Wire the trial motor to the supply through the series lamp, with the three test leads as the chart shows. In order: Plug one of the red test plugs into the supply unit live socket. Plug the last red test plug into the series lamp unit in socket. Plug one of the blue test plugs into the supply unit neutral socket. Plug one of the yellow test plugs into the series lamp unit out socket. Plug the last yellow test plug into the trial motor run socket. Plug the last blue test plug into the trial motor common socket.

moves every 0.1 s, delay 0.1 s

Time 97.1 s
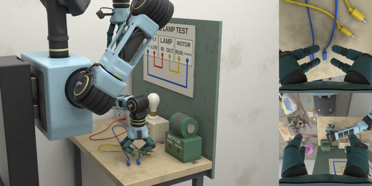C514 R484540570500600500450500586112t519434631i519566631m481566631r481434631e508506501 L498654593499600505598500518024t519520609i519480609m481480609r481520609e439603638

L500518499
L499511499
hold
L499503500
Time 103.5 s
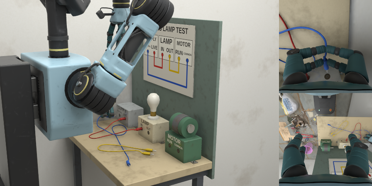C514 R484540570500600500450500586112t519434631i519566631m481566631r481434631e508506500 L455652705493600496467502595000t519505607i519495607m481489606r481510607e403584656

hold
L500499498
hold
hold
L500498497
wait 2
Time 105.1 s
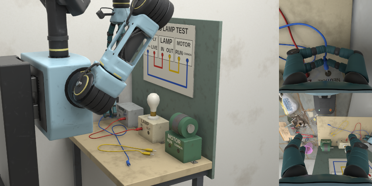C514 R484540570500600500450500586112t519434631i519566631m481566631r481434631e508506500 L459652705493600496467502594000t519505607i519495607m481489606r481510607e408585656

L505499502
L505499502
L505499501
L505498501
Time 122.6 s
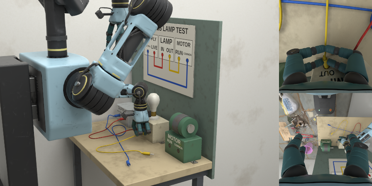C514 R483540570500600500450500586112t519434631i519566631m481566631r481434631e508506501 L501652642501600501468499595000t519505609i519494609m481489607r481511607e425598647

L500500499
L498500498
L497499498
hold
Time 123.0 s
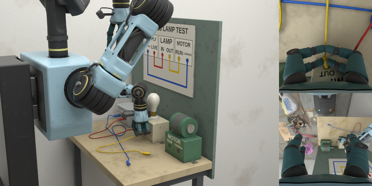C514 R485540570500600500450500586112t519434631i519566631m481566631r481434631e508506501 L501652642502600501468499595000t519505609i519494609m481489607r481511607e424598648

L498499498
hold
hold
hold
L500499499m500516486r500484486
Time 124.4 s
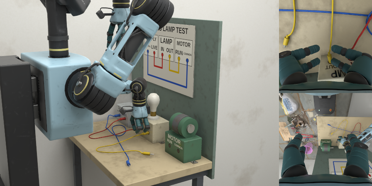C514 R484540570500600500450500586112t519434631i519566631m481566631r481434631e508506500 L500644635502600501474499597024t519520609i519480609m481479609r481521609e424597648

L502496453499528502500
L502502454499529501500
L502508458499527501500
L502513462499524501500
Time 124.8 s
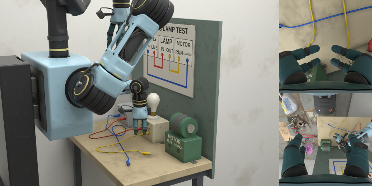C514 R484540570500600500450500586112t519434631i519566631m481566631r481434631e508506501 L500643619501600501506499600024t519520609i519480609m481480609r481520609e430599645

L501516471499518501500
L500516481500512500500
L500511490500506500500
hold
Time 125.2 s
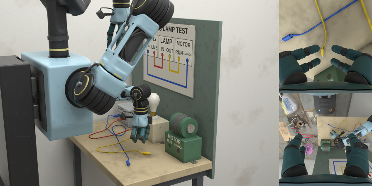C514 R484540570500600500450500586112t519434631i519566631m481566631r481434631e508506501 L501648610500600501526500596024t519520609i519480609m481480609r481520609e432601643

hold
hold
hold
L499507497501500503500
L500516496502499507500
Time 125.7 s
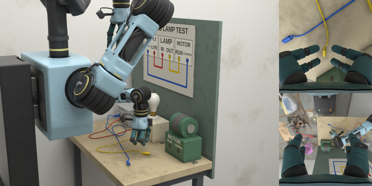C514 R484540570500600500450500586112t519434631i519566631m481566631r481434631e508506500 L501649610499600500527500596024t519520609i519480609m481480609r481520609e433601642

L500523496503499509500
L500525497503499508500
L499522499502499505500
L499518499
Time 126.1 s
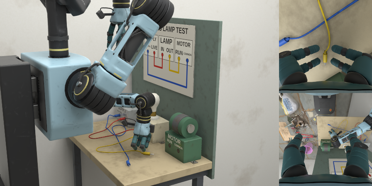C514 R484540570500600500450500586112t519434631i519566631m481566631r481434631e508506501 L501657609490599503527500596024t519520609i519480609m481480609r481520609e437603639

L499511499
L499505499500500500500
Lt500495500i500505500m500504501r500495501
Lm500504501r500496501
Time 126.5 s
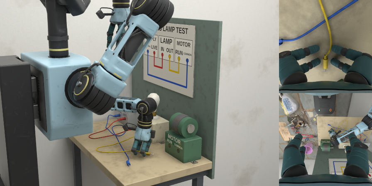C514 R484540570500600500450500586112t519434631i519566631m481566631r481434631e508506500 L501660609489599503526500597024t519520609i519480609m481481608r481520608e437604638

L499502500t500495500i500505500m500504501r500496501
Lt500495500i500505500m500504501r500496501
Lt500495500i500505500m500504501r500496501
Lt500495500i500505500m500504501r500496501
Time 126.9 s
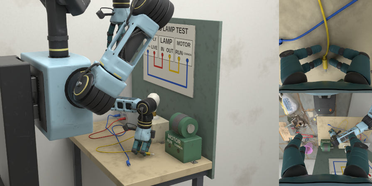C514 R484540570500600500450500586112t519434631i519566631m481566631r481434631e508506501 L501661609489599503526500597011t519513609i519486609m481486608r481515608e437604638

Lt500495500i500505500m500499501r500498501
Lt500495500i500505500r500501501
Lt500495500i500505500
Lt500494500i500505500
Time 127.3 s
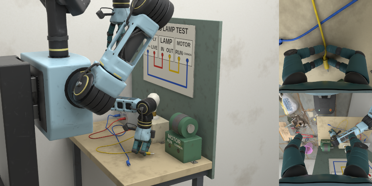C514 R484540570500600500450500586112t519434631i519566631m481566631r481434631e508506501 L501661609489599503526500597001t519508610i519491609m481487608r481513608e437604638

Lt500496499i500506499
Lt500496496i500506496m500504499r500496499
Lt500491491i500514488m500512493r500488493
Lt500486486i500519480m500518486r500482486
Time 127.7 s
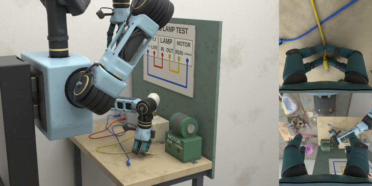C514 R484540570500600500450500586112t519434631i519566631m481566631r481434631e508506501 L501661609489599503526500597000t519507611i519492611m481487608r481512608e437604638

Lt500485486i500520480m500518485r500482485
L499497499t500487488i500518482
L499492499t500488489i500518484
L499486499
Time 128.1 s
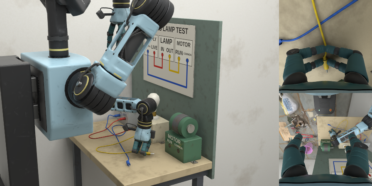C514 R484540570500600500450500586112t519434631i519566631m481566631r481434631e508506501 L501660609489599503526500597000t519505608i519494608m481489607r481510607e437604638

L499480499
L499478499
L500479499
L500486500
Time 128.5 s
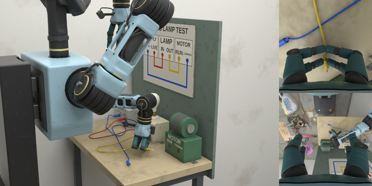C514 R484540570500600500450500586112t519434631i519566631m481566631r481434631e508506500 L500654609489599503526500597000t519505608i519494608m481489607r481510607e438602639

hold
hold
L499499499
hold
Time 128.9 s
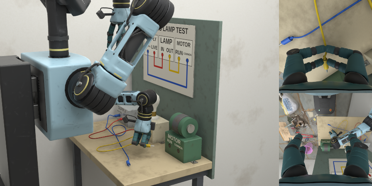C514 R484540570500600500450500586112t519434631i519566631m481566631r481434631e508506500 L500652609488599503526500597000t519505608i519494608m481489607r481510607e438601640

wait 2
L503494494500497500500e507496500
L506489488500492500500e512493499
L509488482500482500500e516490498
L511491478499472500500e516492496
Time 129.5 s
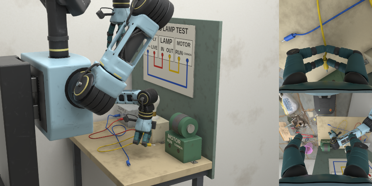C514 R484540570500600500450500586112t519434631i519566631m481566631r481434631e507506501 L502649606488599502517500598000t519505608i519494608m481489607r481510607e441600639

L514497479499464499500
L517502481499462499500
L518507487499468499500
L519509492499477500500
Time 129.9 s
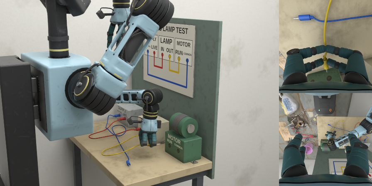C514 R484540570500600500450500586112t519434631i519566631m481566631r481434631e507506501 L508649599489599496476501597000t519505608i519494608m481489607r481510607e446600636

L518508498499487499500
L516505501
L510502503
L505500501
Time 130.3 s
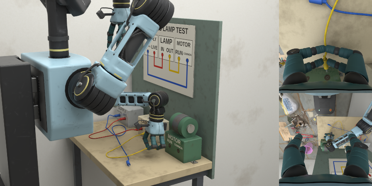C514 R484540570500600500450500586112t519434631i519566631m481566631r481434631e507506501 L514652599489599494465502593000t519505608i519495608m481489607r481510607e449600632

hold
hold
hold
L502500501501500499500
L505501502
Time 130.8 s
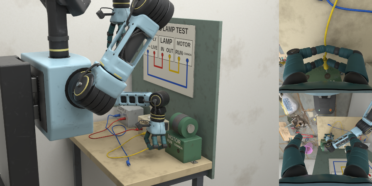C514 R484540570500600500450500586112t519434631i519566631m481566631r481434631e507506500 L514652599490599494465502594000t519505608i519495608m481489607r481510607e449600632

L507501503501501499500
L508500503
L507499503
L506499503
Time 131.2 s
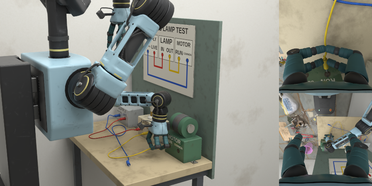C514 R484540570500600500450500586112t519434631i519566631m481566631r481434631e507506501 L517652601491599495465501594000t519505608i519495608m481489607r481510607e451599631

L505499503
L505499503
L506499503
L507499504
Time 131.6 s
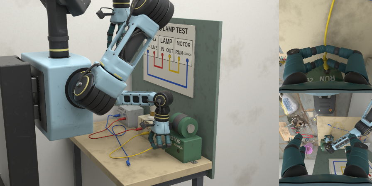C514 R484540570500600500450500586112t519434631i519566631m481566631r481434631e507506500 L519652602491599495465501594000t519505608i519495608m481489607r481510607e452599631

L509500505501500498500
L511500505502500497500
L511500506502499497500
L512500507
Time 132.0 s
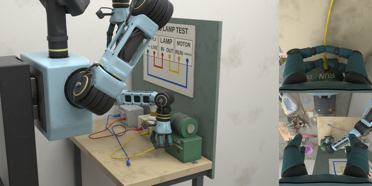C514 R484540570500600500450500586112t519434631i519566631m481566631r481434631e507506501 L521652603493600496466501594000t519505608i519495608m481489607r481510607e453598630

L511500506
L508500504
L504500502i500517484
L501500500500500500500
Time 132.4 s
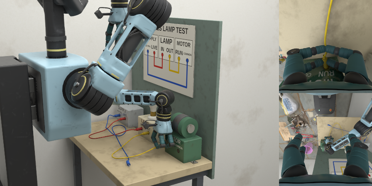C514 R483540570500600500450500586112t519434631i519566631m481566631r481434631e508506501 L522652604494600497465501594000t519505608i519495608m481489607r481510607e454598630

L499500499
L499500499
L499500499
hold
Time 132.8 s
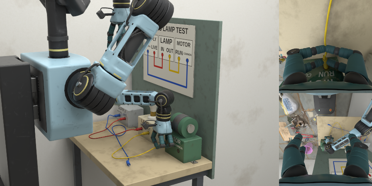C514 R484540570500600500450500586112t519434631i519566631m481566631r481434631e508506501 L522652603495600497465501594000t519505608i519495608m481489607r481510607e453598631

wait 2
Lt500490490i500515486m500515487r500486487
L501500500t500499496i500504494m500507495r500494495
Lt500511500i500491500m500496500r500506500
L500499499t500514501i500485502m500491502r500510502
L497490498t500515502i500484503m500491502r500510502
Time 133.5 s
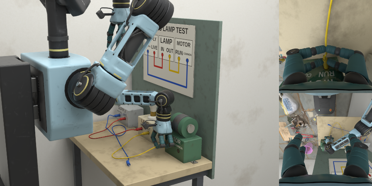C514 R484540570500600500450500586112t519434631i519566631m481566631r481434631e507506501 L522652603494600497465501594003t519511608i519492607m481487607r481513607e453598631

L491480495500501500500i500490502m500492502
L480474491500509500500t500503501i500496501m500497501r500503501
L470475488500517500500t500499500
L465481487499528500500m500501500
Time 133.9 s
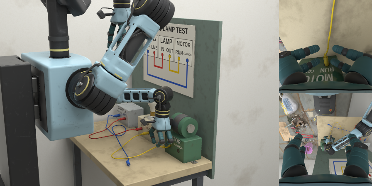C514 R485540570500600500450500586112t519434631i519566631m481566631r481434631e507506500 L518646602495600498470501595026t519522609i519479609m481479609r481521609e450597634

L465488489499535500500
L468494491499540500500
L470498491499542500500
L473499492499543500500
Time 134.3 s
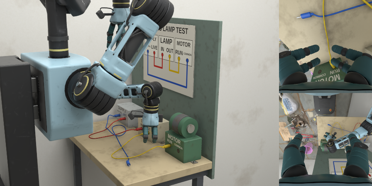C514 R484540570500600500450500586112t519434631i519566631m481566631r481434631e507506500 L507642598495600499511502599025t519520609i519479610m481480609r481521609e445596640

L474501492499544500500
L476501492499544500500
L476503491499543499500
L476504490499543499500
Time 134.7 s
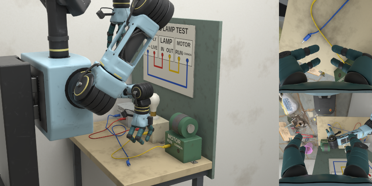C514 R484540570500600500450500586112t519434631i519566631m481566631r481434631e507506500 L498642596496600500559502581025t519520609i519479610m481480609r481521609e440595643

L477506489499542498500
L477509489499539499500
L478513489499535499500
L483514490499528499500
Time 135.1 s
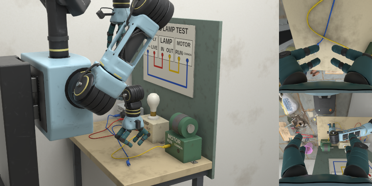C514 R484540570500600500450500586112t519434631i519566631m481566631r481434631e508506501 L491644593499600501588501547025t519520609i519479610m481480609r481521609e437594645

L488514493500519499500
L493509496500511499500
L497505498
hold
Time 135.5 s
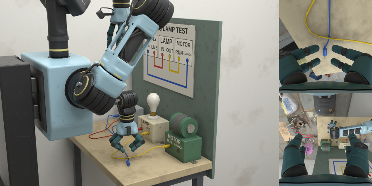C514 R484540570500600500450500586112t519434631i519566631m481566631r481434631e507506501 L487649590500600500598500521025t519520609i519479610m481480609r481521609e435595646

hold
hold
L501509498
L502519497500499500500
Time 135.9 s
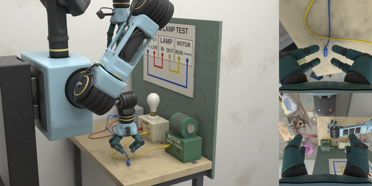C514 R484540570500600500450500586112t519434631i519566631m481566631r481434631e507506501 L487650590500600500598500521025t519520609i519479610m481480609r481521609e435595646

L501526497
L500526497
L499523498
L499518499
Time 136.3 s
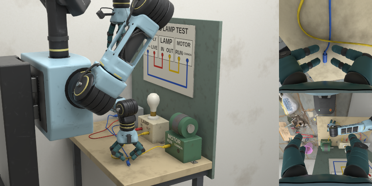C514 R484540570500600500450500586112t519434631i519566631m481566631r481434631e507506501 L487659590500600500598500521025t519520609i519479610m481480609r481521609e434598644

hold
L499504500
hold
Lt500495500i500505500m500505500r500495500
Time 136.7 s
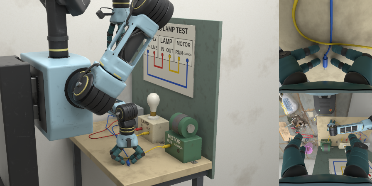C514 R484540570500600500450500586112t519434631i519566631m481566631r481434631e508506501 L487661590500600500598500521024t519520609i519480609m481480609r481520609e434599644

hold
Lt500495500r500495500
Lt500495500i500504500m500505500r500495500
Lt500496501i500504501m500504501r500496501
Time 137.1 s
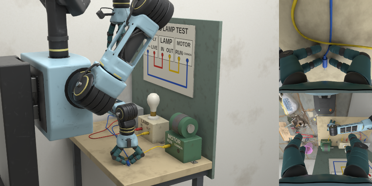C514 R484540570500600500450500586112t519434631i519566631m481566631r481434631e508506501 L487661590500600500598500521013t519514608i519485608m481485608r481515608e434599644

Lt500496501i500504501m500504501r500496501
Lt500496501i500504501m500499501r500500501
Lt500495500i500505500r500501500
Lt500495500i500505500
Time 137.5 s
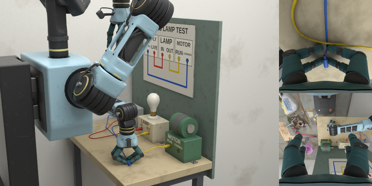C514 R484540570500600500450500586112t519434631i519566631m481566631r481434631e508506501 L487661590500600500598500521005t519510609i519489609m481487609r481513609e434599644

Lt500495500i500505500
Lt500495500i500505500
Lt500495500i500505500
Lt500495500
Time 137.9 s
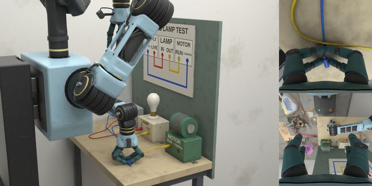C514 R484540570500600500450500586112t519434631i519566631m481566631r481434631e508506501 L487661590500600500598500521000t519505609i519493609m481486609r481514609e434599644

Lt500497499
Lt500499499i500502499m500501500r500499500
Lt500494495i500509493m500509494r500491495
Lt500489490i500516486m500516487r500484488
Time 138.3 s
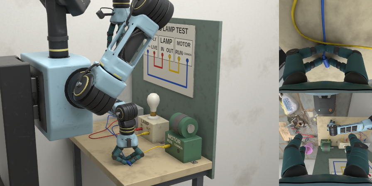C514 R484540570500600500450500586112t519434631i519566631m481566631r481434631e508506501 L487661590500600500598500521000t519505610i519493609m481487609r481513609e434599644

Lt500486487i500520481m500519483r500481483
Lr500483485
L499498499t500487488i500519482m500517486
L499493499
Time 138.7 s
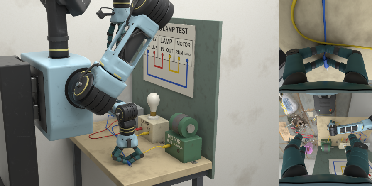C514 R484540570500600500450500586112t519434631i519566631m481566631r481434631e508506501 L487661590500600500598500521000t519504609i519493609m481489607r481511607e434599644

L500486500
L500480500
L500479499
L499480499
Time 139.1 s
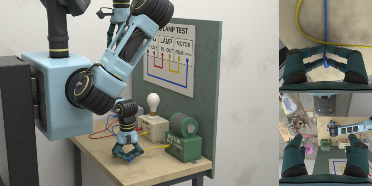C514 R484540570500600500450500586112t519434631i519566631m481566631r481434631e507506501 L487656590500600500598500522000t519504609i519494609m481489607r481511607e434598645

L499486499
hold
hold
hold
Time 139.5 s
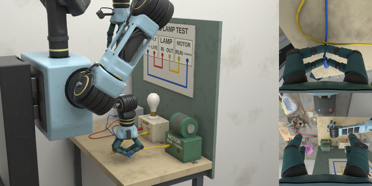C514 R484540570500600500450500586112t519434631i519566631m481566631r481434631e507506501 L487652590500600500598500521000t519504609i519494609m481489607r481511607e435596645

L503493495500497500500
L507487491500492500500
L510483486500483500500
L512483483500473500500
L512486480500464500500
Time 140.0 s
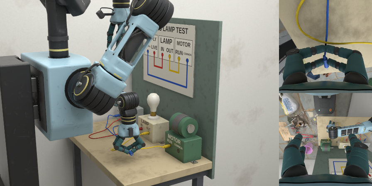C514 R484540570500600500450500586112t519434631i519566631m481566631r481434631e507506501 L490648587500600500594500534000t519504609i519494609m481489607r481511607e439597643

L513489478500460499500
L513493478500458499500
L514497479500457499500
L516499482500456499500e518503483
